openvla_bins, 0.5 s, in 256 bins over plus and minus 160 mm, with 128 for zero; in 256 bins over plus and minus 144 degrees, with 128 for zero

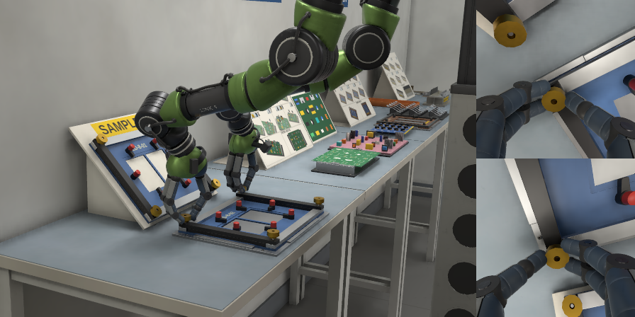R 10 70 1640, -4 98 21, -61 14 -78, 15, tips 0 -17 145, 12 14 146, -12 15 146. L -114 123 1397, -4 97 22, 88 -7 48, 15, tips 0 17 145, 12 -14 146, -12 -16 146. Base. Camera 468, 3 -98 -22

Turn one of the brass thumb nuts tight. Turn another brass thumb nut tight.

128 129 128 127 183 141 0 128 128 128 128 128 128 128 128 128 128 128 128 126 182 140 1 128 128 128 128 128 128 128 128 128 128 128 128
